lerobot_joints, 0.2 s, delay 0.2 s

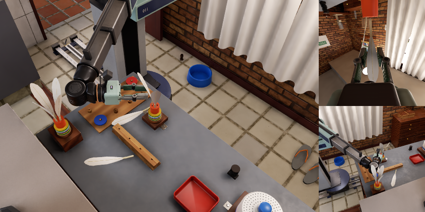R joints 59 81 149 149 82 -110 80, 578 -464 172, 62 78 -8, -78 62 1, 27. Torso joints 693. Base. Camera 1089 -887 915, -45 44 -78, 70 72 1
{"j1.pos": 58.9, "j2.pos": 81.4, "j3.pos": 149.4, "j4.pos": 149.4, "j5.pos": 81.9, "j6.pos": -109.6, "j7.pos": 79.7, "grip.pos": 28, "t1.pos": 693.4, "forward.pos": 0.0, "left.pos": 0.0, "turn_left.pos": 0.0}

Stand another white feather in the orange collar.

{"j1.pos": 58.9, "j2.pos": 81.0, "j3.pos": 149.8, "j4.pos": 149.8, "j5.pos": 81.8, "j6.pos": -109.5, "j7.pos": 79.3, "grip.pos": 28, "t1.pos": 693.4, "forward.pos": 0.0, "left.pos": 0.0, "turn_left.pos": 0.0}
